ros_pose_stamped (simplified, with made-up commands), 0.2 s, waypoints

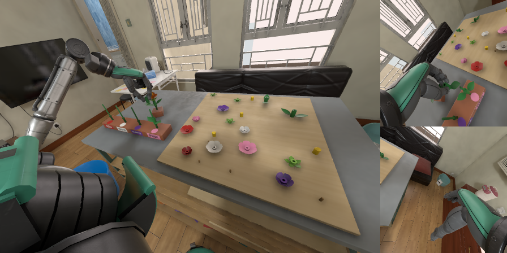R 482 -323 1134, 0 0 -100, 100 0 0, 96, tips 15 -12 123, 21 106 124, 4 106 125, -13 107 122, -28 104 102. L 349 537 1021, 8 -3 -100, -98 18 -8, 6, tips 15 -37 125, 24 -58 126, 6 -58 126, -10 -41 61, -21 -40 55. Base. Head 45 30. Camera 165 64 1216, 49 61 -62, 69 -71 -16
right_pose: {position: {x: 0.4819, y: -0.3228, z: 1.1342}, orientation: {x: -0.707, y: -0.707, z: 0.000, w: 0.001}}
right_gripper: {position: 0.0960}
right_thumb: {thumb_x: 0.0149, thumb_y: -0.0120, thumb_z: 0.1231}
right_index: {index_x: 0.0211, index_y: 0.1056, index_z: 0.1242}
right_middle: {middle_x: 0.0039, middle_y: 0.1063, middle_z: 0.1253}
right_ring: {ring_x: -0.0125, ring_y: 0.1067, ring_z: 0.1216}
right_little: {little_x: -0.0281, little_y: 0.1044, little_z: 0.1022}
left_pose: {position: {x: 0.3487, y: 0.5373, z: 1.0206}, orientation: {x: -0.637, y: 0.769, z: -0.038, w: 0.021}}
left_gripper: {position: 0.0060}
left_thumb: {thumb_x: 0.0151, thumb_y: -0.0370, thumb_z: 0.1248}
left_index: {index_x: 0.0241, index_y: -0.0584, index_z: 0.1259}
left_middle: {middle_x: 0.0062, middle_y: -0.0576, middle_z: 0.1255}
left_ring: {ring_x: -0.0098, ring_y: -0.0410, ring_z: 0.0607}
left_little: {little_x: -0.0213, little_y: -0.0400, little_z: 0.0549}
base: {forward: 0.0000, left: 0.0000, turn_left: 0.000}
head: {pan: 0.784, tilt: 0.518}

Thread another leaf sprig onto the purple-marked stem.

right_pose: {position: {x: 0.4821, y: -0.3228, z: 1.1340}, orientation: {x: -0.707, y: -0.707, z: 0.000, w: 0.000}}
left_pose: {position: {x: 0.3198, y: 0.5733, z: 1.0283}, orientation: {x: -0.696, y: 0.717, z: -0.040, w: 0.024}}
left_gripper: {position: 0.0000}
left_thumb: {thumb_x: 0.0154, thumb_y: -0.0427, thumb_z: 0.1231}
left_index: {index_x: 0.0235, index_y: -0.0555, index_z: 0.1251}
left_middle: {middle_x: 0.0061, middle_y: -0.0550, middle_z: 0.1244}
left_ring: {ring_x: -0.0099, ring_y: -0.0412, ring_z: 0.0605}
left_little: {little_x: -0.0209, little_y: -0.0400, little_z: 0.0548}
